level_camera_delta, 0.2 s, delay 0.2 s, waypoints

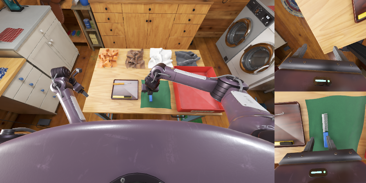R 84 668 336, 0 98 21, 100 0 0, 42. L -394 622 310, 0 100 -1, 84 -1 -54, 92. Base. Head 0 63. Camera 736, 0 89 45, 100 0 0

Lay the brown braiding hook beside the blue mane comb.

R502500500500499500500 L502498500 B500511500 E500500
